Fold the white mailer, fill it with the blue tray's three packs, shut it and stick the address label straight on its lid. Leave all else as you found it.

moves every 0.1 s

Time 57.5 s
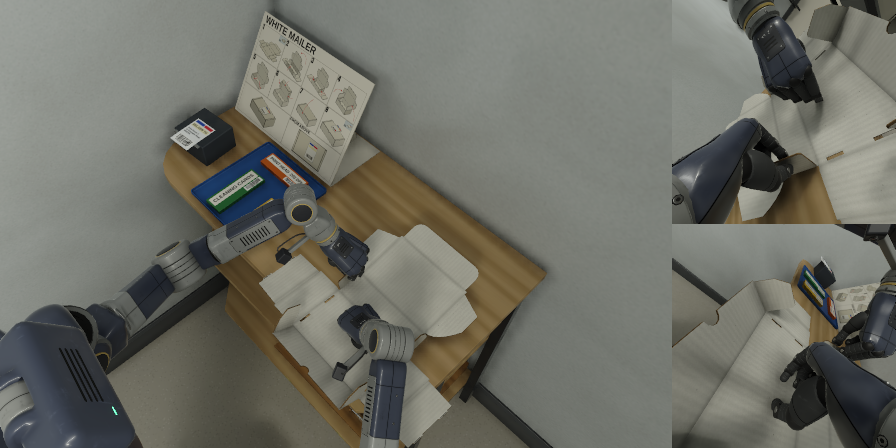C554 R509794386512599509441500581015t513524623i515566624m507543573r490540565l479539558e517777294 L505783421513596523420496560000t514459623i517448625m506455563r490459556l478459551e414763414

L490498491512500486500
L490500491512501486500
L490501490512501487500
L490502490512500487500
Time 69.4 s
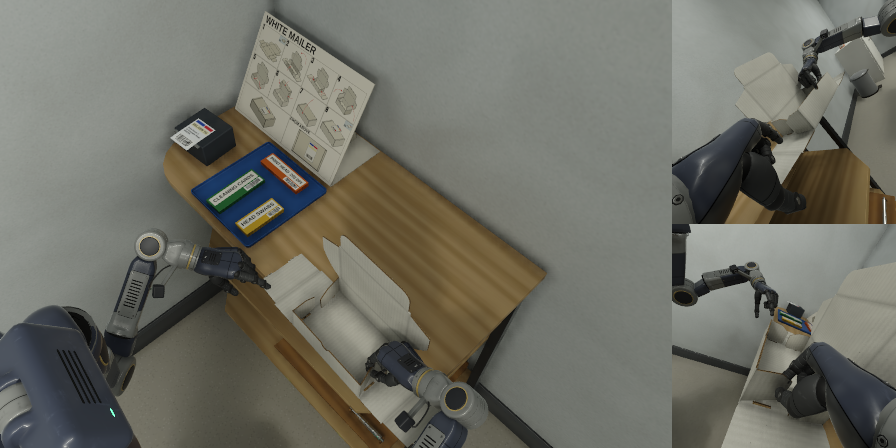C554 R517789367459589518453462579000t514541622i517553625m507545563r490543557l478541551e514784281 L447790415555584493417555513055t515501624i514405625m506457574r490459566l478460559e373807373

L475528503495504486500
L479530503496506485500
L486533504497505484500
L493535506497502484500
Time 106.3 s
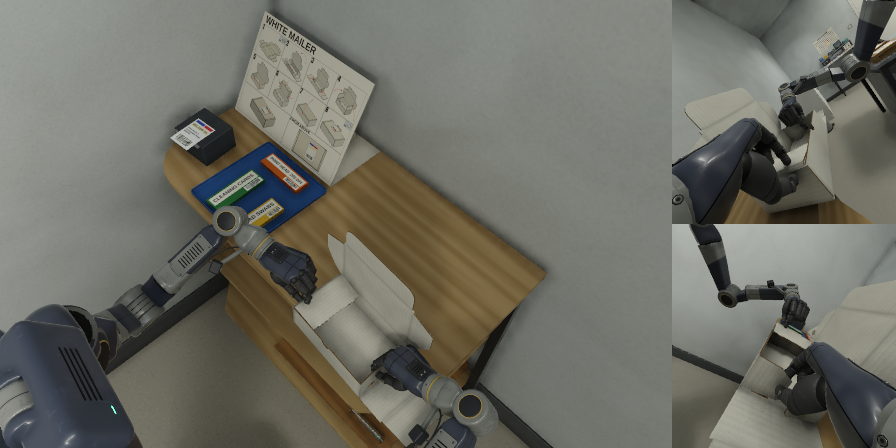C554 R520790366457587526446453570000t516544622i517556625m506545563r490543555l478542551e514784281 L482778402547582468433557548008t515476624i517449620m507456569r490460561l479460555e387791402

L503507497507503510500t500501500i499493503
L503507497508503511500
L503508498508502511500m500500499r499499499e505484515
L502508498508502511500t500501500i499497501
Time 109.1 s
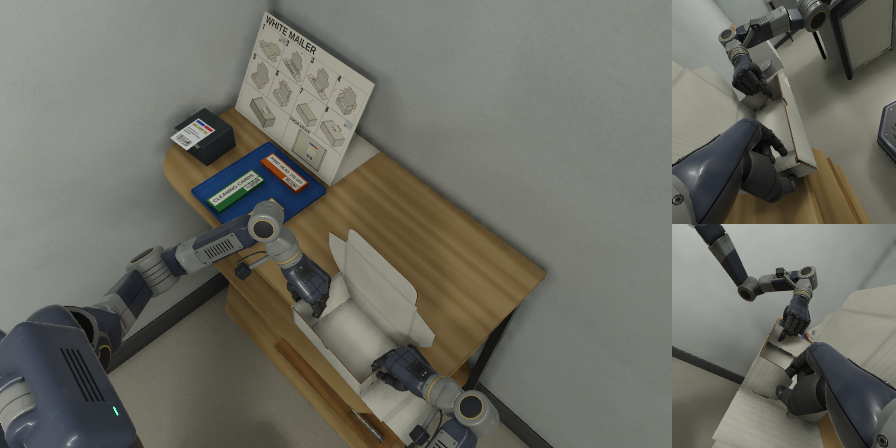C554 R521789365457586526447452570000t514544622i516556625m506545563r490543555l478542551e514784281 L482787402500600500423500564016t515475624i515431625m506456574r490459566l479460559e397772416

hold
hold
R498511499 L500500502501500502500t501494499i501505499
R498509499 L501500503502500503500t501482495i502517495m500500497r500500498l500500498
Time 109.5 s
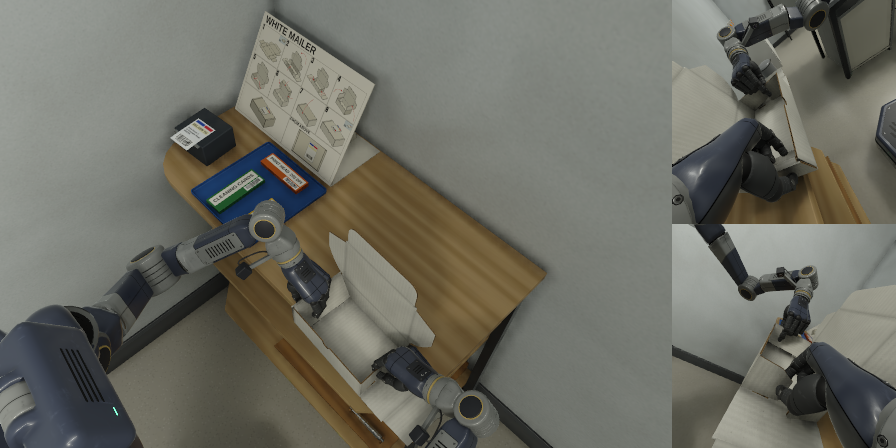C554 R521789365457587526447453570000t515544622i516556625m506545563r490543555l478542551e514784281 L482787402499600501424498565014t516473624i515432625m506456574r490459566l479460559e398771416

R497508499 L501501503503500503500t502472490i504528490r500500497
R497507499 L501501502502499502500t503470488i505529489m500500497l501500497
R497506499 L500500502501499501500t503468487i504520492m500500497r500500497
R497505499 Lt504466485i502510496m500500497r500500497l501500498
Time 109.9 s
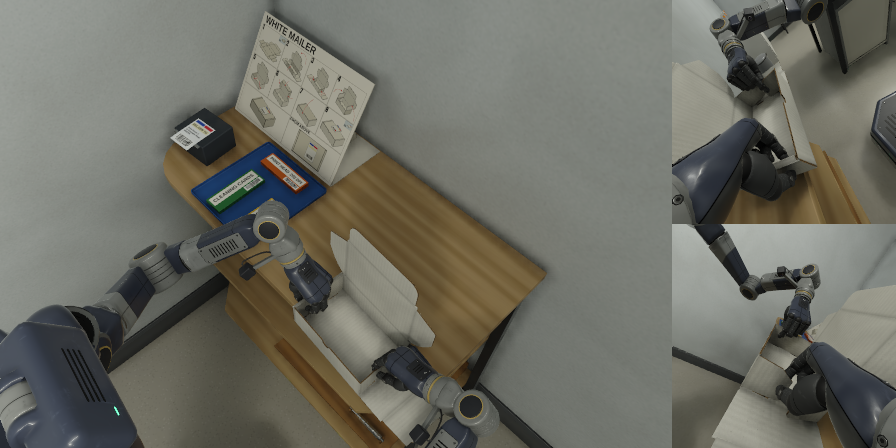C554 R521789365457587525447453570000t515544622i516556625m506545563r490543555l478542551e514784281 L482787403495600504424494564002t515468623i518450620m506453572r490460562l479460556e399770417

L500499501500500500500m500500497l500500498
Lm500500497r500500497l500500498
Lt504469486i502512494m500500497l500500498
Li502513494r500499497l500499498
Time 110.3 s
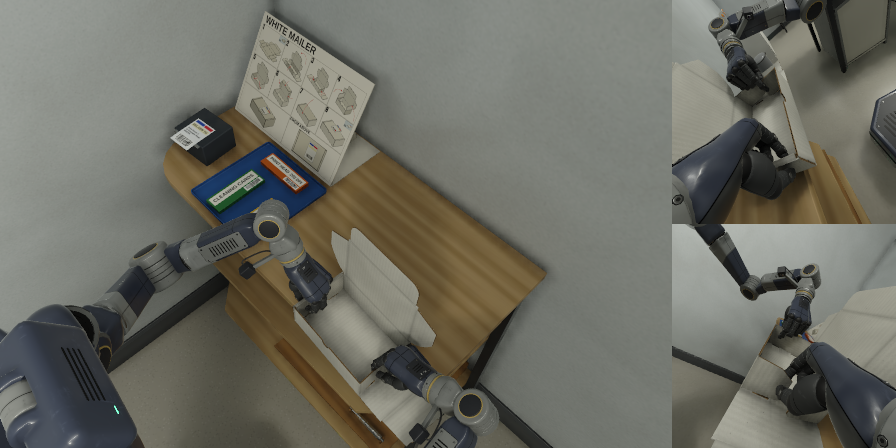C554 R520789366457587525447453570000t514544622i516556625m506545563r490543555l478542551e514784281 L482787404495600504424493564001t516466623i518448621m506452568r490460559l479460554e399769417

L500500499499499499500m500500498l500499498
L500500499498499497500m500501498r500499498l500499498
L499499500495500494500
L498498500492500490500t504472486i500515492r499499499l500499499
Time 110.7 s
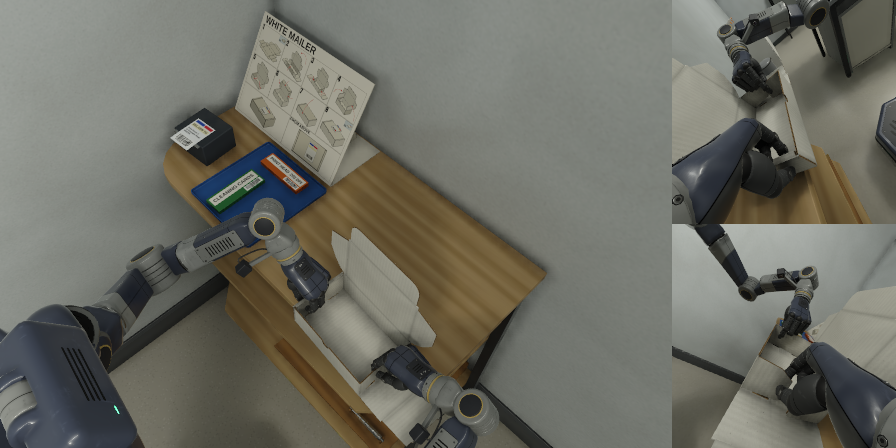C554 R520789365457587525447453570000t515544622i516556625m506545563r490543555l478542551e514784281 L482787404501600499423501564000t516464623i520446622m506453566r491459557l479459551e398771416

L498499501490500488500m500501498r499499499
L498499501490501488500
L498499501491500489500t502474487i497518491r500499499
L498499500491500490500i495519490m500501499
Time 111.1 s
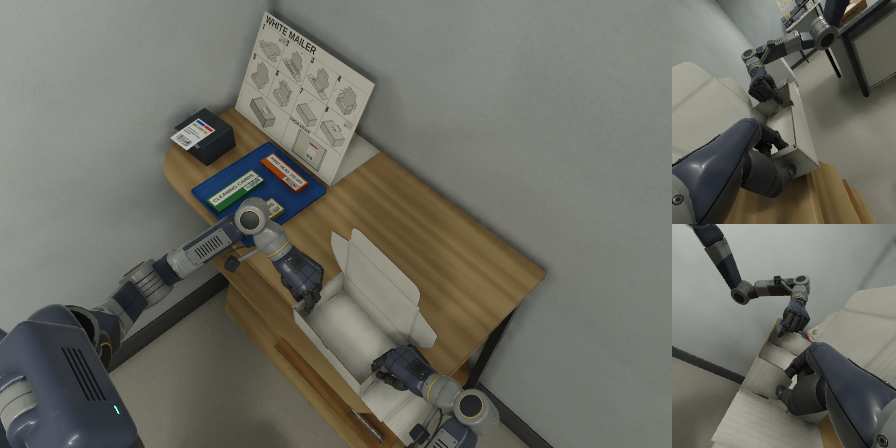C554 R520789365457587525447453570000t514544622i516556625m506545563r490543555l478542551e514784281 L481786404518597485425523562000t517462622i519444623m506453564r490458556l478458551e392779412

L499499500493500492500
L500500500495500494500t506476489i503520491m500501499
hold
Li501521489m500501499
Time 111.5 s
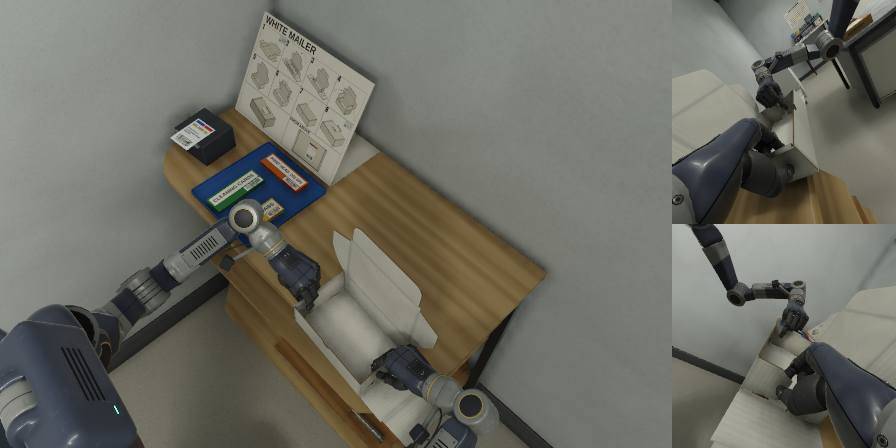C554 R520789365456586525447453570000t514544622i516556625m506545563r490543555l478542551e514784281 L481786405525595479427532561000t516462622i518443624m506454563r490457556l478458551e390783409

R499506498 L501500499
hold
hold
hold
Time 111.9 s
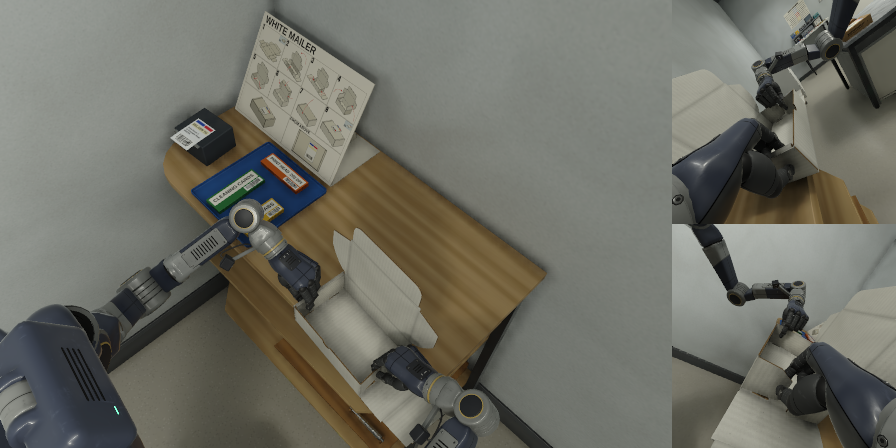C554 R521789365456586525447453570000t514544622i516556625m506545563r490543555l478542551e514784281 L481786405525595479427532561000t516462622i518443623m506455563r490457556l478458551e390783409

L501503499502500502500
L501506498503500504500e500495504
L502508498504500504500
L502509498504500505500t507476489
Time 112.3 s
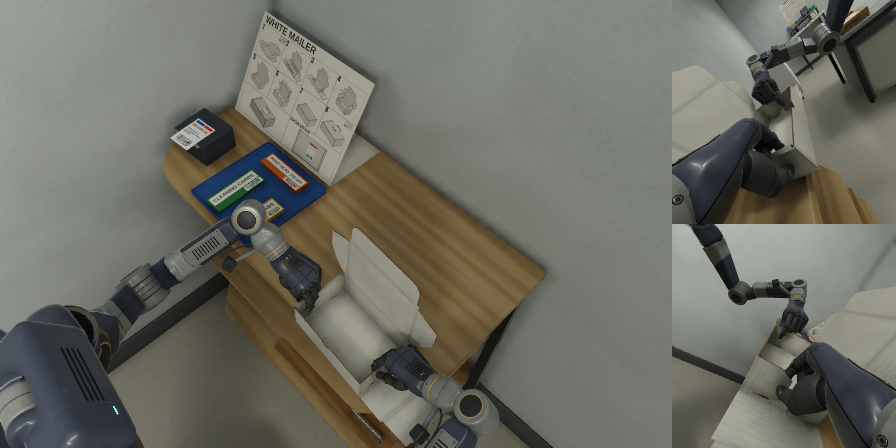C554 R520789365457587525447453570000t514544622i516556625m506545563r490543555l478542551e514784281 L481787405521596483426528562000t516462622i518444623m506455562r490457556l478458551e390782410

L502512498504500506500
L502515498504500506500
L502516498503500505500t502477490i502522489
L501517498502500505500
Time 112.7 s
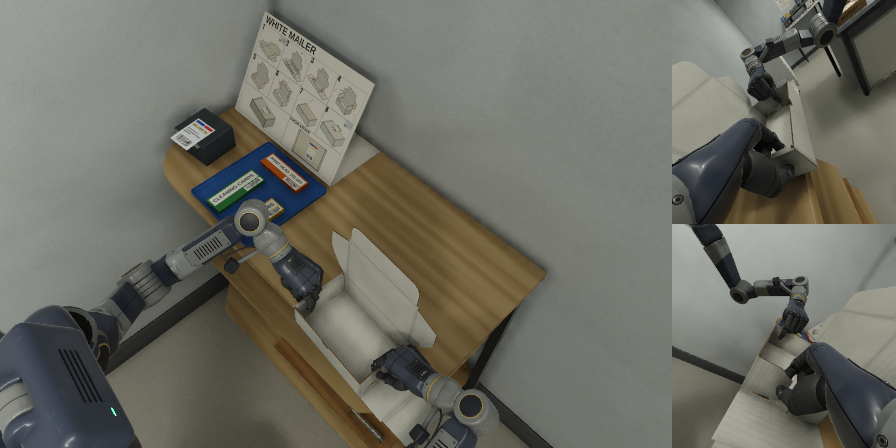C554 R520789365457587525447453571000t514544622i516556625m506545563r490543555l478542551e514784282 L481787405517598488425521563000t516462622i518444623m506455561r490457556l478458551e392780412

hold
hold
hold
hold
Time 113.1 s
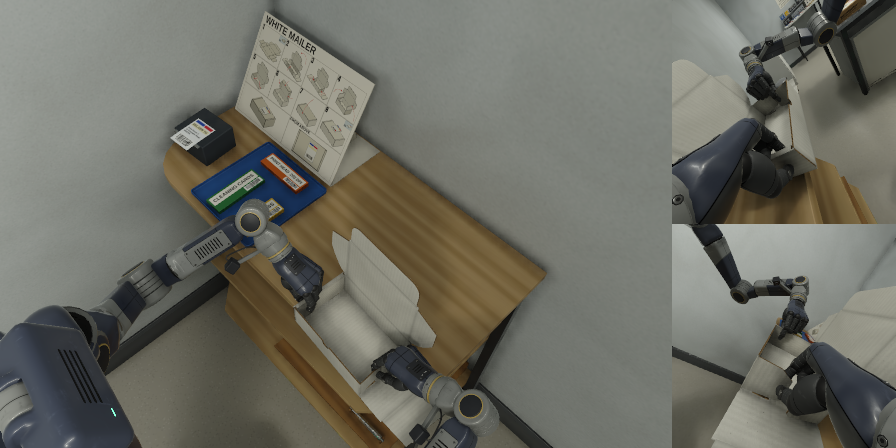C554 R520789365457587525447453571000t514544622i516556625m506545563r490543555l478542551e514784282 L481788405516598488425519563000t516461621i518444623m506455561r490457556l478458551e392779412

L503511499501501503500t502483493i502517492
L504505500t500494498i500506498m500500501
L504501500502501503500t500501500i500499500
L504498500t499502500i499498500
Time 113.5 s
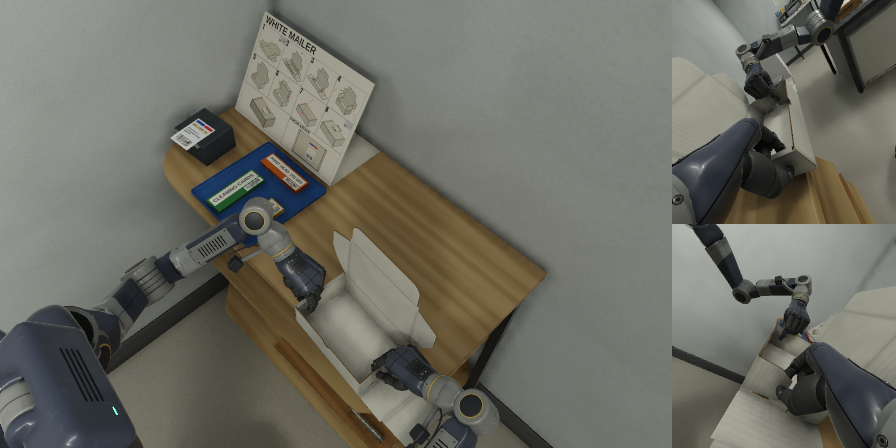C554 R521789365457587525447453570000t514544622i516556625m506545563r490543555l478542551e514784282 L482787405512599490425516564000t516464622i518442623m506455562r490457556l478458551e394778413

L502497499501501502500t500502500i500497500m500500499
L501497499501501502500t500503500i500496500
L500498499502500501500t500514501i499488501m500501505r500500503l500502504
L500498499502500501500t500517502i498488502m500500507r500501504l500501503
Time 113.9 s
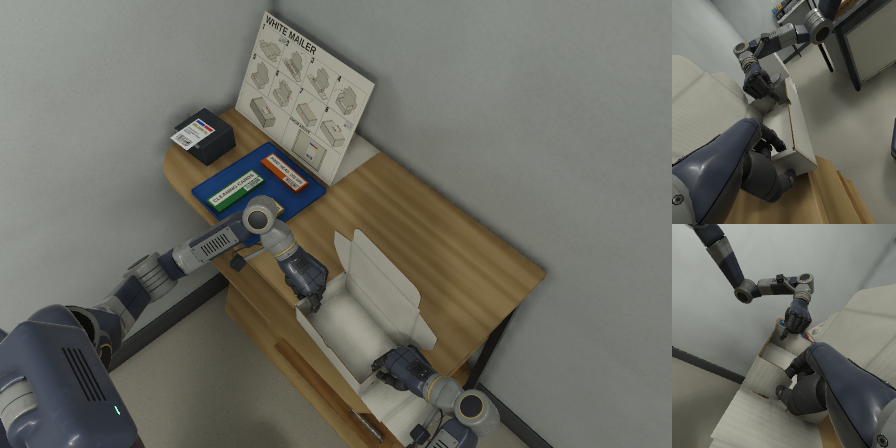C554 R521789365456586525447453570000t515544622i516556625m506545563r490543555l478542551e514784281 L483786405510599492425513565013t515472623i518434624m506456564r490458558l478460553e395776414

L499498500501500501500t500513502i498490502m500501510r500502507l501502506
L500497500501500502500t500505501i498495501m500501506r500501504
L500492500502499502500m500500505r500499503l500500503
L500486499503500503500m500500506r500500502l500500502
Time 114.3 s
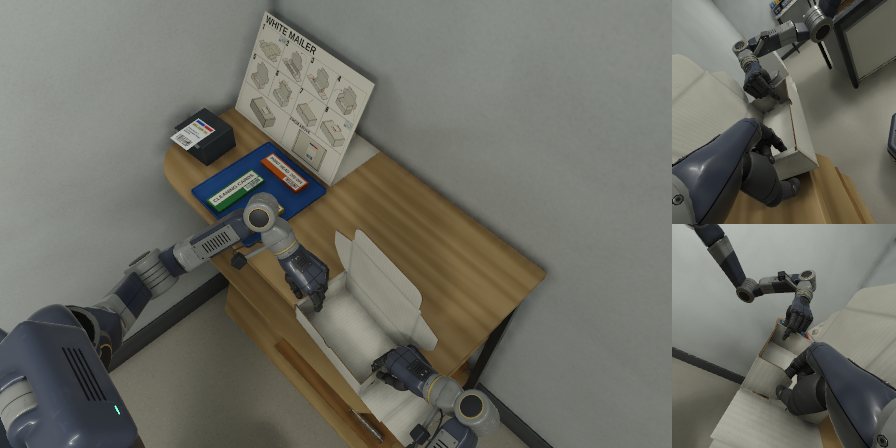C554 R521789365456586525447453570000t514544622i516556625m506545563r490543555l478542551e514784281 L483784405507600494425509565025t515481624i515426626m506456572r490458563l478460558e396774415

L500477498504500505500r500500502l500500502
L503472497505500506500i500499500m500500502e514471511
L515480492507500502500m500500499r500501501
L527492486508500498500r500501501
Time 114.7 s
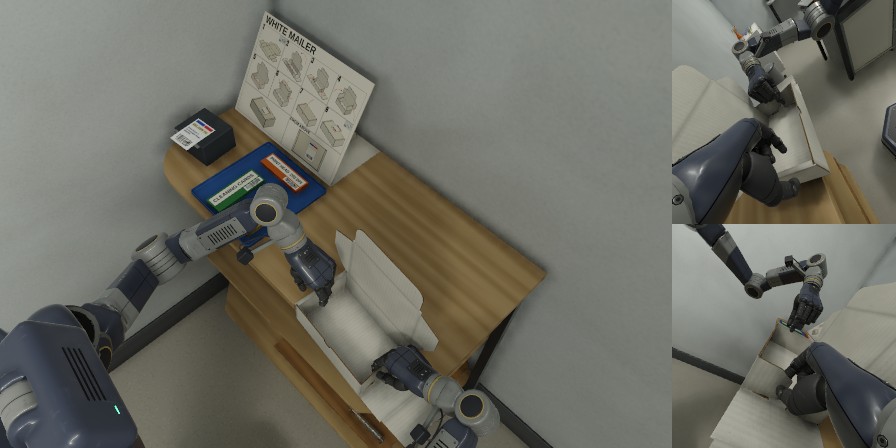C554 R521789365456586525447452570000t514544622i516556625m506545563r490543555l478542551e514784281 L487775403503600503424500565025t515481624i515426626m506456575r490459565l478461559e402764419

L533500483508500496500
L532506483507500496500r500500501
L522516486505500497500
Rt506527486 L512526490
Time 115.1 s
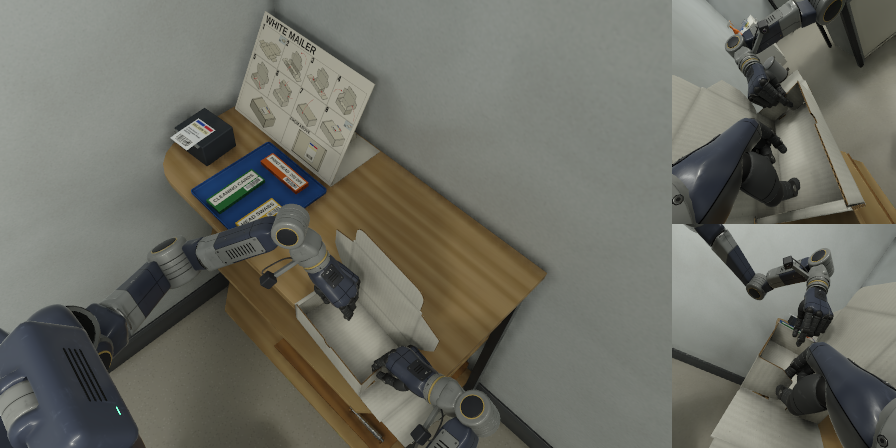C554 R521789365456586525447452570000t514544622i516556625m506545563r490543555l478542551e514784281 L499779397506599512424497565025t515481624i515425626m506456575r490460566l478461559e411763416

L506531493e497516494
L504531494e495515495
L502527496
L501521497
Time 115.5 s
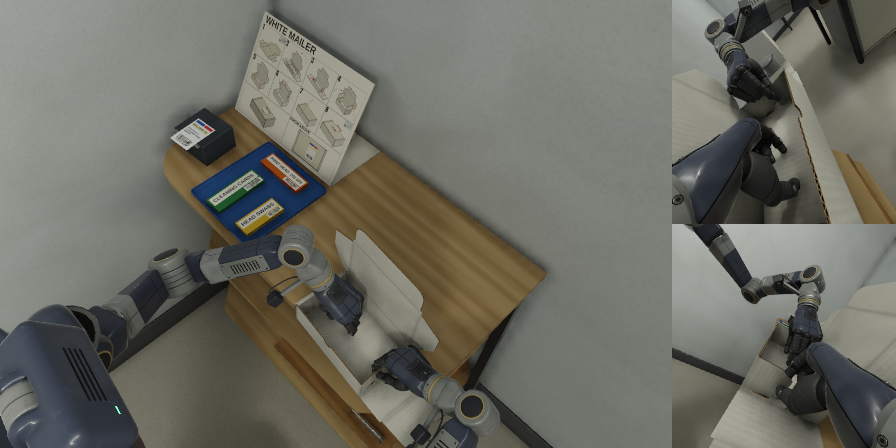C554 R521789365456586525447452570000t515544622i516556625m506545563r490543555l478542551e514784281 L501792395507599512424498565025t515481624i515426626m506456575r490459566l478461559e409769414

L500516499
L499513499
L498513500
L498512501i500497501
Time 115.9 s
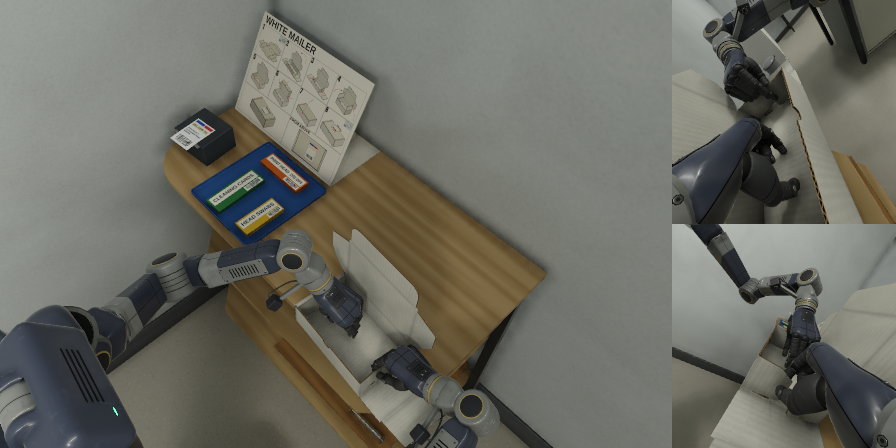C554 R521789365456586525447453571000t515544622i516556625m506545563r490543555l478542551e514784282 L501793394509599511424500565024t515481624i515428625m506456575r490459566l478461559e408772413

hold
Lt500500501i500497501
Rt504521490i505476489 Li500496501
R498504499t501507497i501491497
R498502499t500499500i500501500 Li500496501
R498501499t500498500i500502500
R498500499t501497500i500502499 Li500495501
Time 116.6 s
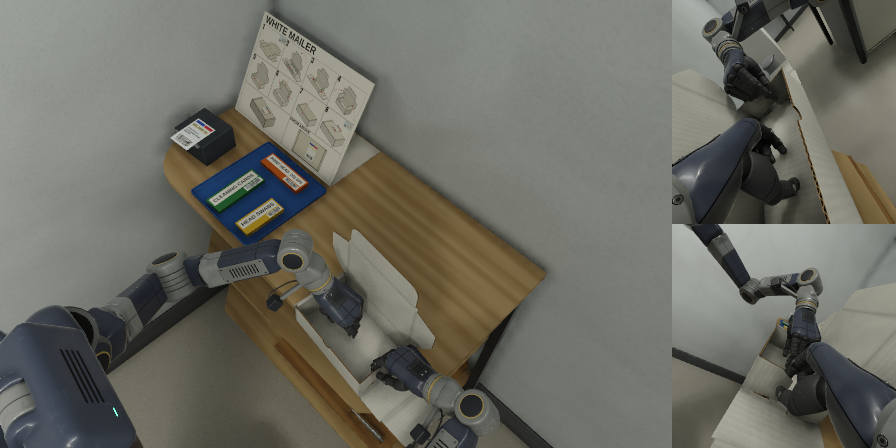C554 R520789365456586524447453571000t514543622i516559625m506545563r490543555l478542551e514784282 L501793394509599511424499565024t515480624i515427625m506456575r490459566l478461559e409772413

R499498500t501496500i500502499
R500494500501502499500t501488501i499507500m500499505r500498504l501498503
R502486499502507495500t500488502m500499504r500499503l500499503 Li501494501
R503480497502510492500i499503501m500499508r500498507l501498505
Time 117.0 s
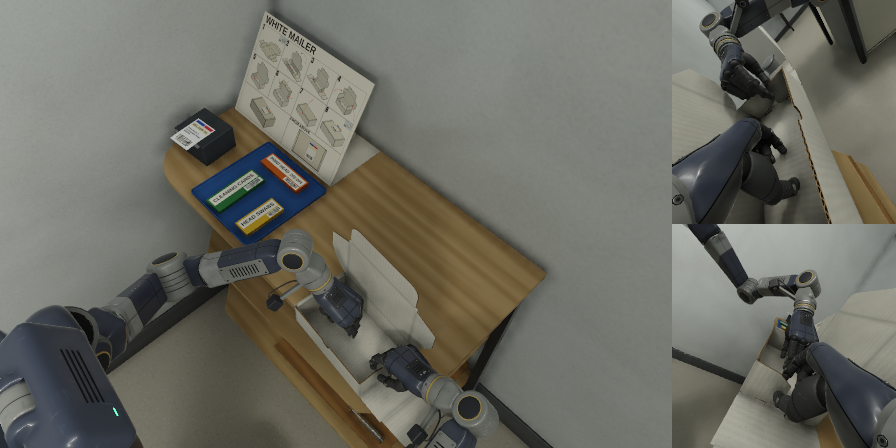C554 R521786365459587527449454572007t515533623i515565625m507544566r490541558l478541553e514785280 L501793394509599511424499565024t515480624i515427625m506456575r490459566l478461559e409771413

R504483496502511489500t500496501r500499504l500499503 Li501494502
R506492496502511487500i500499500m500501504e497504484 Li500493502
R506499495503510486500m500500502r500500502l500500502
R507501495503509486500m500500502r500500502 Lt499501500
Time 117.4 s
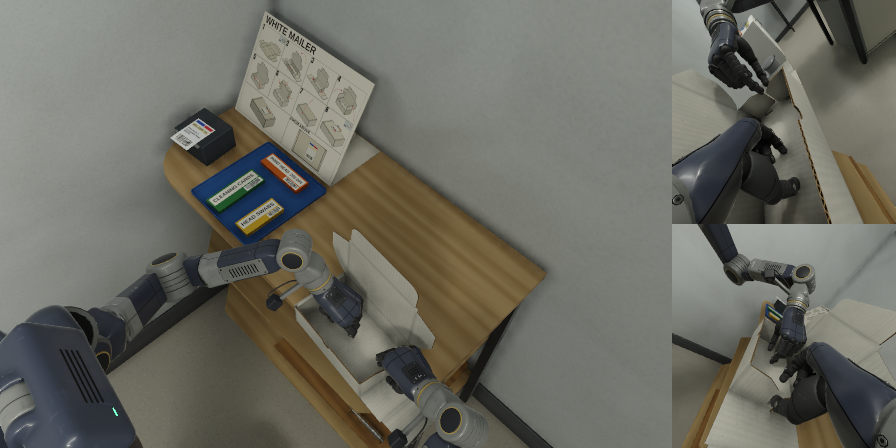C554 R524782363482592536453460579011t515529624i515565625m507544571r490540562l478540557e512787274 L501793395509599511424500565023t515480625i515427626m506456574r490459566l478461559e408772413

R507502497503509485500m500500502r500500502 Li500492501
R508504500502509485500m500500502r500500502l501500502
R509506506501509485500r500500502
R510507511501509485500 Li500491501
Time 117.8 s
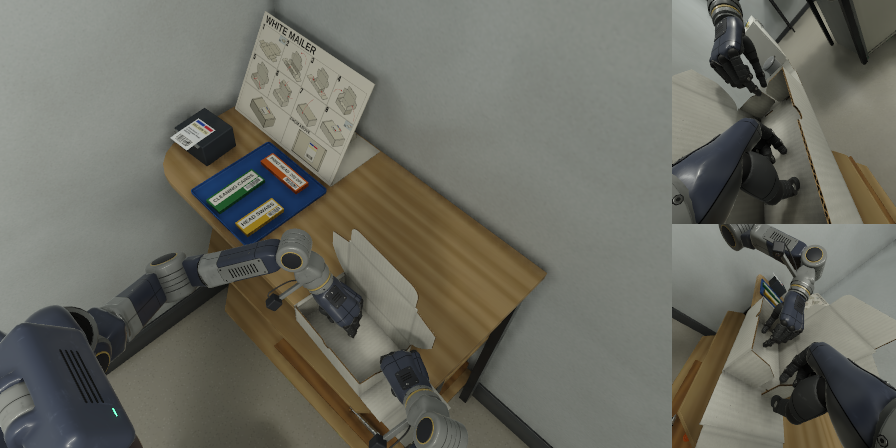C554 R528783364508592539456468584011t515528624i515565625m507543574r490540565l479539559e509790270 L501793395509599511424500565023t515480625i515427626m506456574r490459566l478461559e408772413

R508508514501509485500 Lt499502500
R505508514500507486500
R495505512500504491500
R485503510 Li500490501
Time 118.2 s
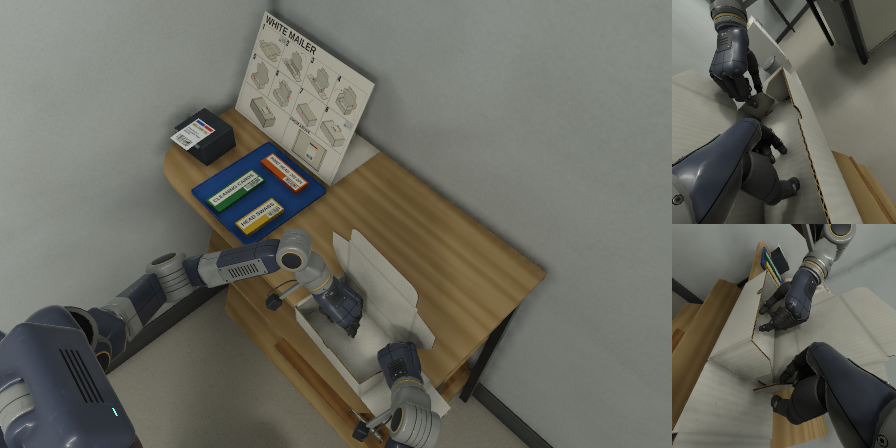C554 R530786369529588538460475588011t515528624i515565625m507543574r490540566l479539559e507793272 L501793395510599511424500565023t515480624i515427626m506456574r490459566l478461559e408772413

R482501512
R484500514
R488498514
R492494512 Lt499503500i500489500
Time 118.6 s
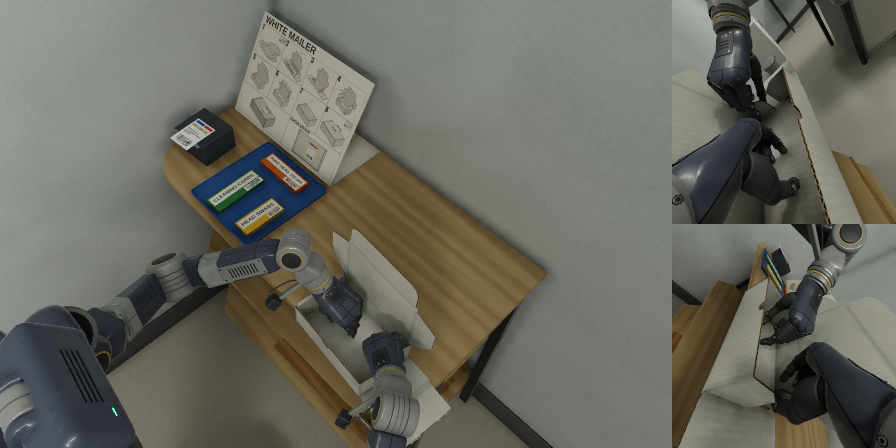C554 R524786374530588538460475588011t515528624i515565625m507543574r490540566l479539559e506793275 L501793395510599511424500565023t515480624i515427626m506456574r490459566l478461559e408772413

R497485504e511490504
R502478495e513487500
R503478483500501504500
R503482472500503508500
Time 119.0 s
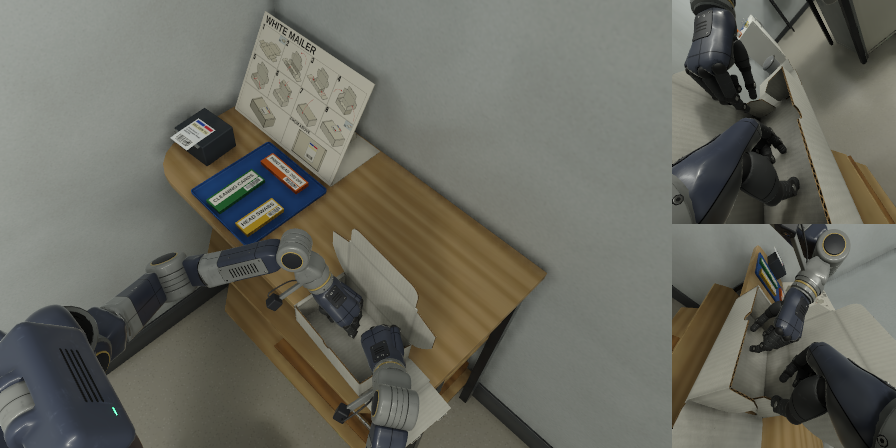C554 R523778373528588538461474588011t515528624i515565625m507543574r490540566l479539559e510789275 L501793395509599511424500565024t515480624i515426625m506456574r490459566l478461559e408772413

R502486463499503511500 Lt500498500i500498501
R501491457499504513500 Lt501493499i501505500m500500498r500500498l501500498
R501495456500505514500 Lt501489498i501510499m500500497r500500497
R502500458502506514500 Lm500500497l501500497
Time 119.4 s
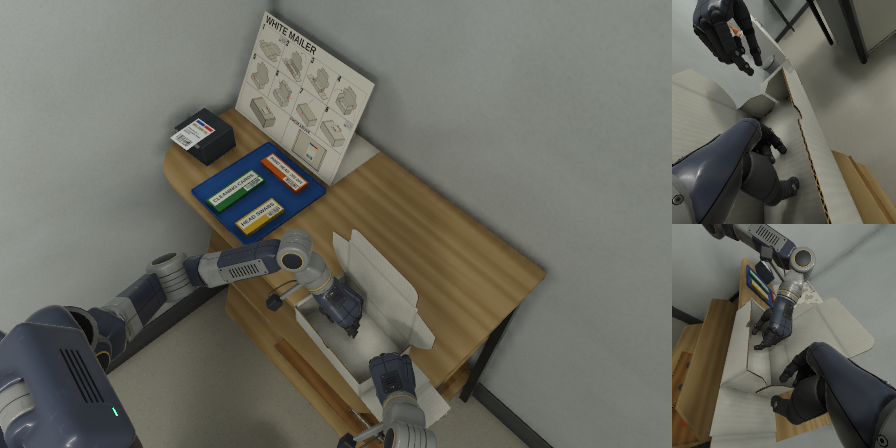C554 R523773355514592536472468591011t515528624i515565625m507543574r490540566l479539559e507791267 L501794394509599511424500565020t515477623i515428624m506456573r490460564l479461558e409772413

R502508462504508513500 Lt501493499i501507499m500500497r500500497
R501515466506510513500 Lt500501501i501503501m500500497r500500497l500500498
R500518468507510513500 Lt500504501i501500501m500500497r500500497l500500498
R501518471507510511500 Lt500506501i501499501m500500497
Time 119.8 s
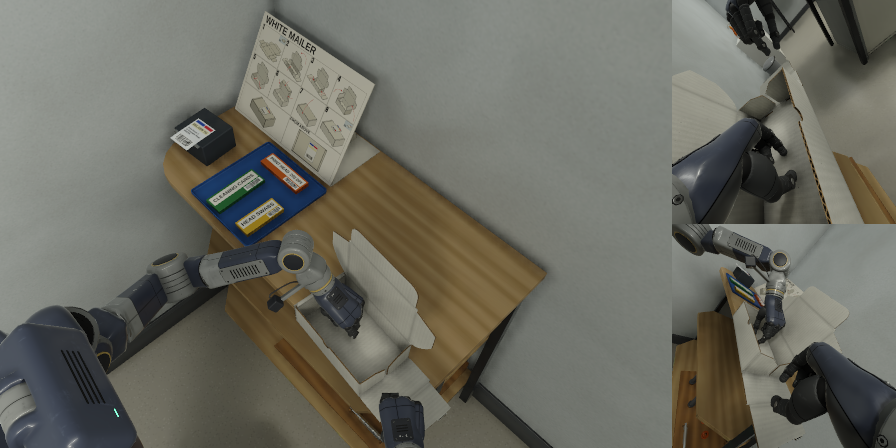C554 R524779339501590544492456589011t515528624i515565625m507543574r490540566l479539559e491802261 L502794394510599511424500565012t516471623i515430624m506456569r490460561l479461555e409772413

R500511482504506507500 Lt500507501r500499499l500499499
Li501498501m500500501r500499501l500499500
Lt500506501i500498501m500500502l500500502
Lm500500503r500500502
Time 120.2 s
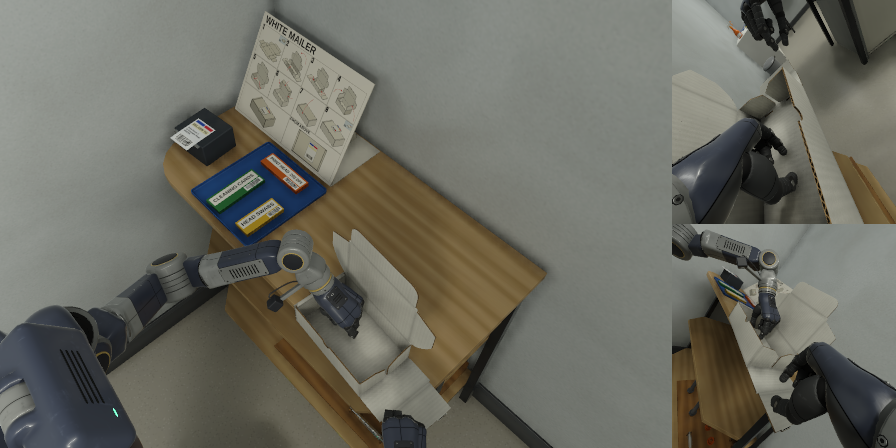C554 R524781335498588548500452588011t515528624i515565625m507543574r490540566l479539559e484805261 L502794394510599511424500565016t515474623i515429624m506456569r490459561l479460555e409772413

Li500498501m500500503r500500502l500501502
Lt500506501r500500502l500500502
R501501501 Lm500500502
Li500497501r500500501
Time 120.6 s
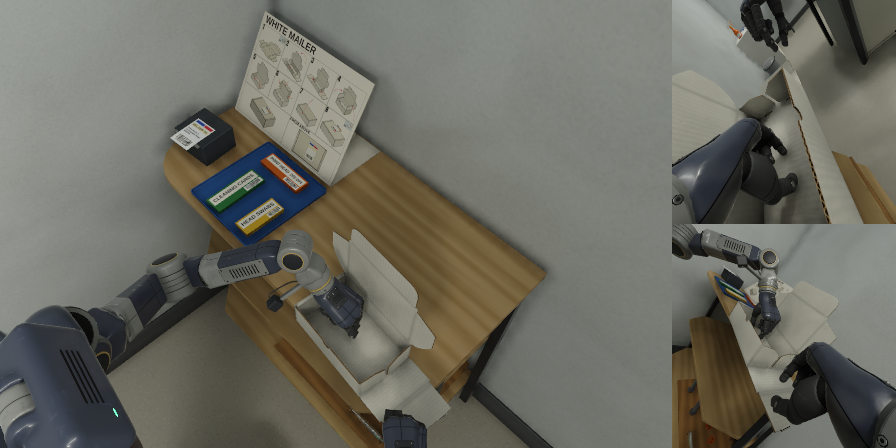C554 R524781335498588547500453588011t515528624i515565625m507543574r490540566l479539559e484805261 L502794394509599511424500565017t515475623i515429624m506457572r490459563l478460558e409772413

Lr500501501
Lm500500501
hold
Ll501501501
R499507492501502500500t500491500i500509500 L498512502501500502500
R499520477504505500500t500483500i500517500 Lr500500501
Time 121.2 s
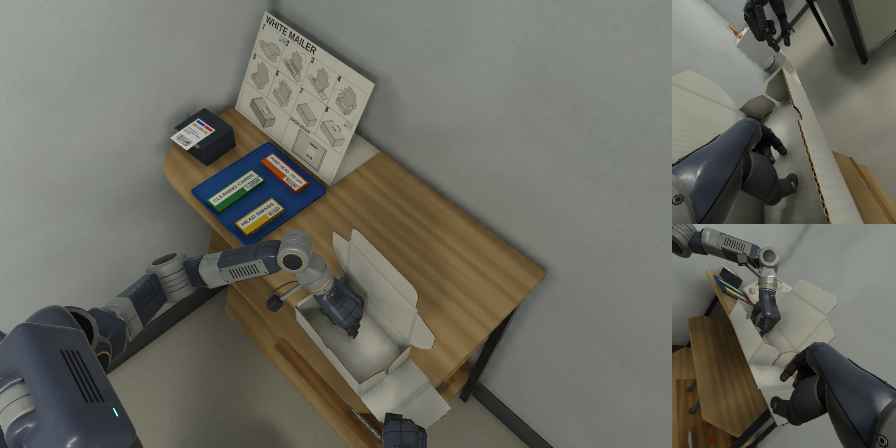C554 R524784332499587549502451587017t515524624i515570625m507543574r490540566l479539559e482806262 L502794394510599511424500565017t515475623i515429624m507457572r491460564l479461559e408772413

R498529471509504500500t500476500i500524500 L497513502500500502500
R497529474513500500500t500478500i500521500 L497514503
R496528478515496500500t500486500 L498514503500500502500
R497529480516495500500 L498514502
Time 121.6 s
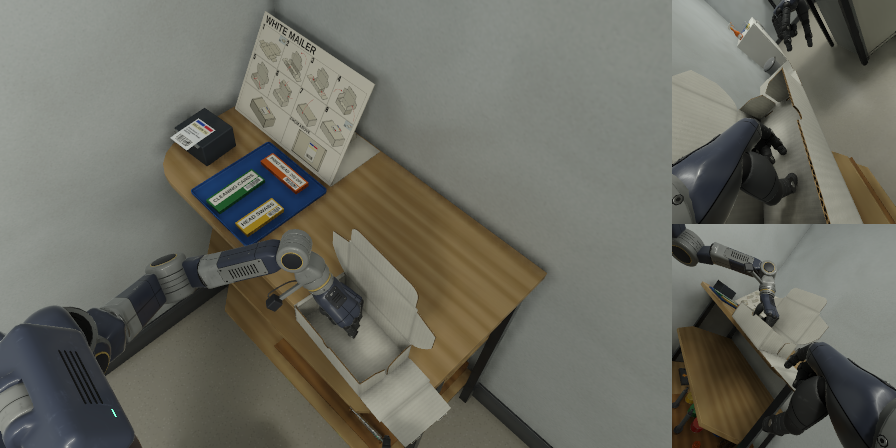C554 R523795322499577563502437577052t515501625i515593626m507543574r490540566l479539559e462811269 L501794394510599510424501566017t515475623i515429624m507457572r491460565l479461559e408772412

R500531486516496500500 L498514502500500502500
R504534494515499500500
R507535502514501500500
R510532509513501500500
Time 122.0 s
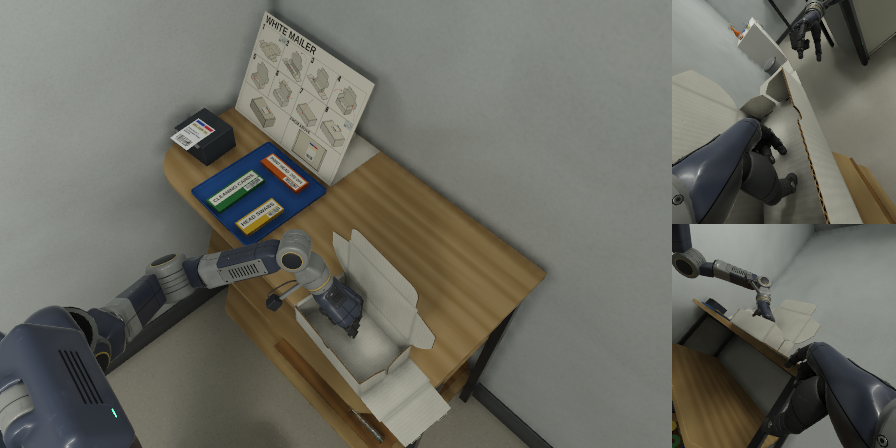C554 R524808319498560580500420560055t515499625i515594625m507543574r490540566l479539559e455811273 L501794394510599510424501565017t515475623i515429624m507457573r491460565l479461559e408772412

R513524515509501500500
R516512519
R515500517
R511489511
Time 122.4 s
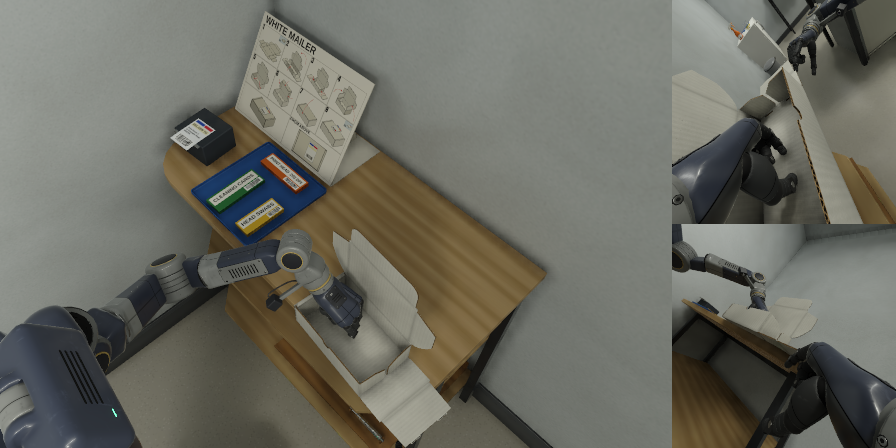C554 R530814326499553585500415553055t515499625i515594625m507543574r490540566l479539559e459811270 L501794394510599510424501565017t515475623i515429624m507457572r491460565l479461559e408772412

R505480505499500500500
R500474504498498500500
R498471505496496500500e509499491
R497470507496496500500
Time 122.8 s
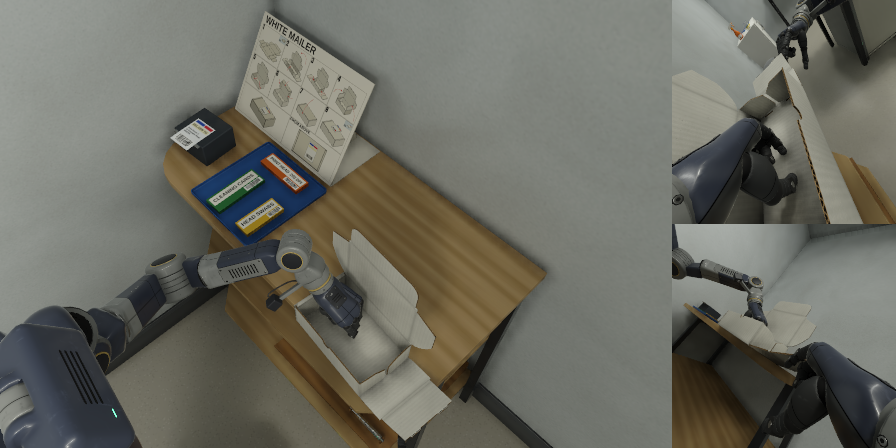C554 R531802328495557582498418557054t515499625i515594626m507543574r490540566l479539559e463811268 L501794394510599510424501565017t515475623i515429624m507457572r491460565l479461559e408772412

R496470509495495500500
R493472514494494500500
R491474516494493499500
R490475518493493499500i500502500
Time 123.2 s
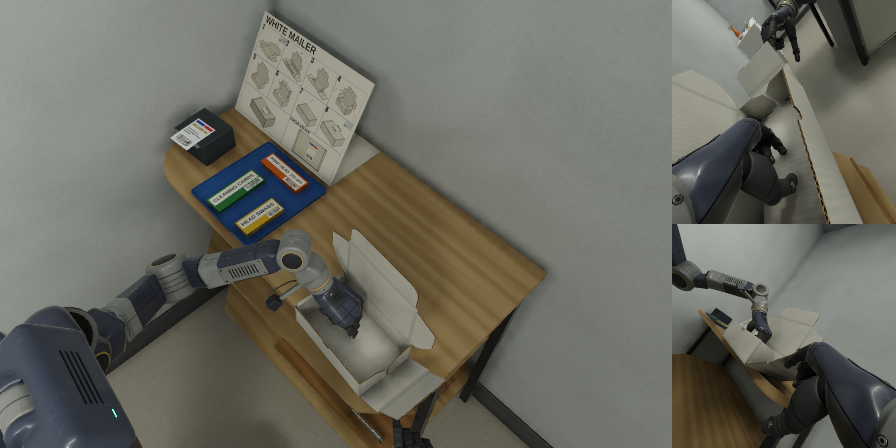C554 R527790334488564576492423563054t515499625i515593626m507543574r490540566l479539559e471809264 L501794394510599510424501565017t515475623i515429624m507457572r491460565l479461559e408772412

R492482515495494499500
R496492508
R499498502500500500500i500502499
hold
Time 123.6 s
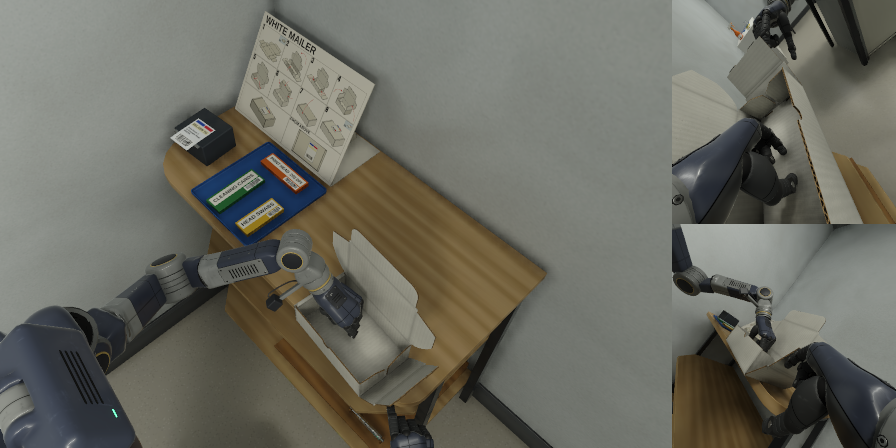C554 R526787336486566573489425566054t515499625i515593626m507543574r490540566l479539559e476808263 L501794394510599510424501565017t515475623i515429624m507457572r491460565l479461559e408772412

hold
hold
R499496505498497500500t500507500i500492500
R498492510496495499500t500511500i500487500
R497491512496495498500t500511500i500487500
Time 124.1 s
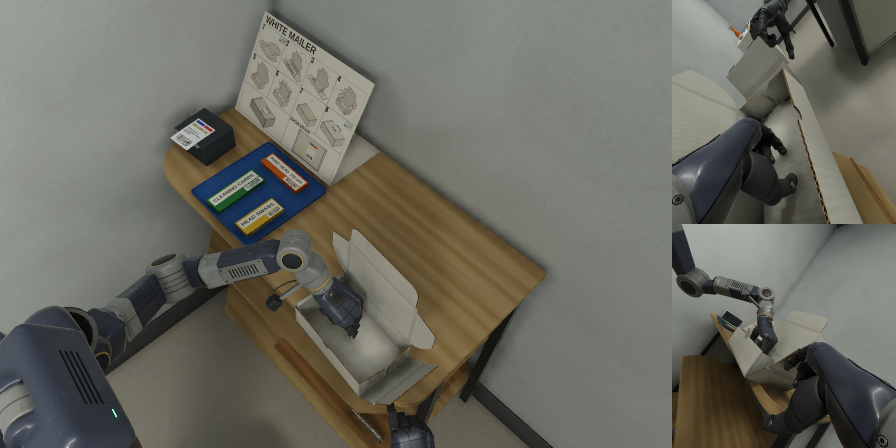C554 R525785338484568571486427567045t515505625i515586625m507543574r490540566l479539559e479807262 L501794394510599510424501565017t515475623i515429624m507457572r491460565l479461559e408772412

R497491511496494499500t500510500i500488500
R497490511496494499500t500510500i500489500
R497490511495495499500t500509500i500495500e522490495
R497492512495495498500t500509500i500496500
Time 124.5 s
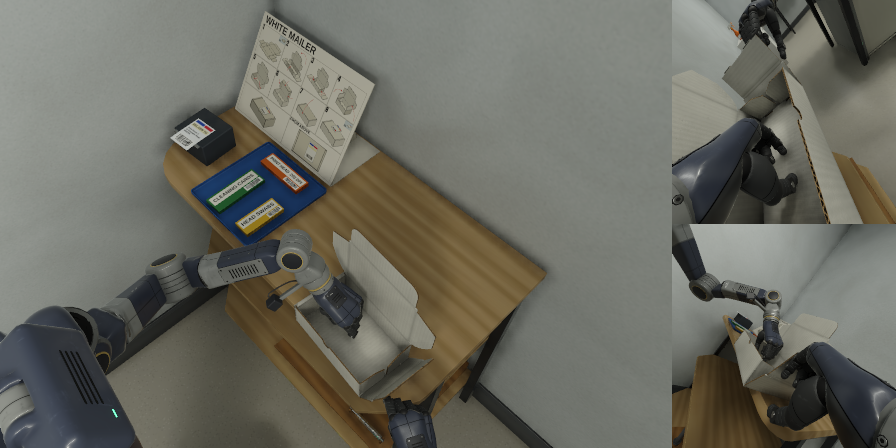C554 R524781342480572566480431570027t515516625i515572625m507543574r490540566l479539559e489803261 L501794394510599510424501565017t515475623i515429624m507457572r491460565l479461559e408772412

R498493511495494498500t501501499i501496499
R497493512495494498500t501512498i502485497m500500498r500500498l500500498
R496494512495494498500t502523493i503476492m500500497r500500497
R496494512495494498500t502526492i503477491m500500497r500500497l501500497
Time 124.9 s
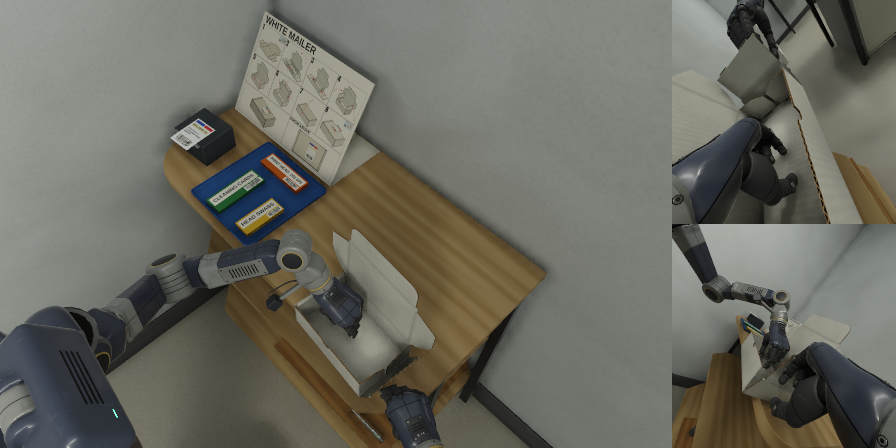C554 R523778347476579557470438573004t516530623i517556622m507543572r490540564l479540558e498798261 L501794394510599510424501565017t515475623i515429624m507457572r491460565l479461559e408772413

R496494512494494497500t499494502i498515504m499500502r500500502l500500501
R496494512494494497500i497526507m499500502r500500502
R496494512495495498500i497527506m500500502r500500502
R494495514495497498500t500494501i499513501m500500501r500500501l500500501
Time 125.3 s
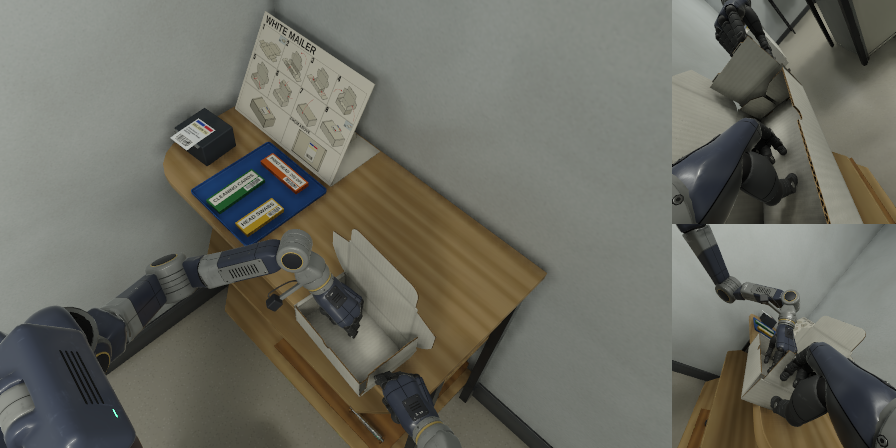C554 R521775351474584548461446575016t515526624i515571626m506543573r490540565l478539559e506792264 L502794394510599510424501565017t515475623i515429624m507457572r491460565l479461559e408772413

R493497515494499497500
R492498516493500496500
R492499516492500496500i499501501
R492502516491500495500
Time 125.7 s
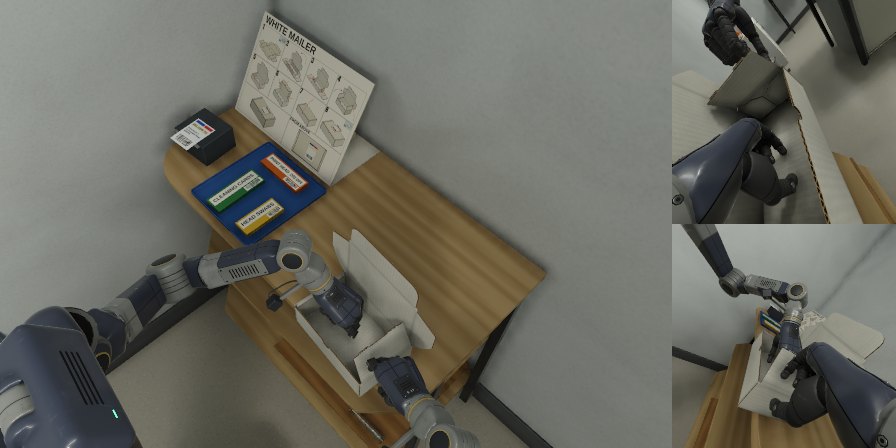C554 R518774357478590538458456579018t515524624i516570625m506543574r490540566l478539559e512787268 L502794394510599510424501565017t515475623i515429624m507457572r491460565l479461559e408772412

R492506516489500494500e514484508
R494510514488500493500e514484508
R496512512489500494500e511486509
R497514509489500494500
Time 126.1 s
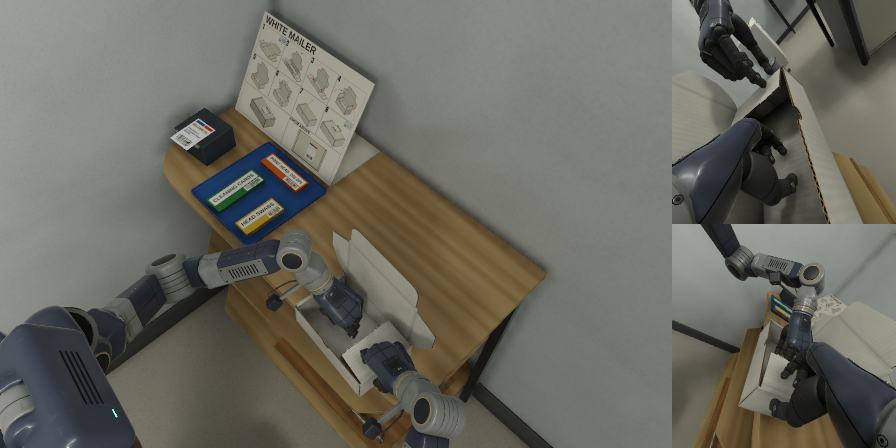C554 R516777361486596524455472585019t515524624i515572626m506543574r490540566l478539559e518780272 L501794394510599510424501565017t515475623i515429624m507457572r491460565l479461559e408772412

R498515506490500494500i499502500
R499515504490500495500i500500499
R499514502490500495500i500499499
R500514501491500495500i500498500
